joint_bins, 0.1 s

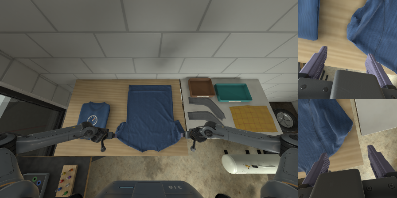R joints 50 61 -110 110 -40 -35 131, 238 -309 147, 0 -1 -100, -8 -100 1, 83. L joints 51 62 -112 111 -38 -34 125, 238 310 147, 0 0 -100, -1 -100 0, 83. Torso joints 785. Base. Head 0 69. Camera 216 0 1012, 36 0 -93, 0 -100 0

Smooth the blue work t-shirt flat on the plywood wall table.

125 126 131 124 129 129 138 200 127 125 128 124 130 129 125 200 128 128 128 128 128 128
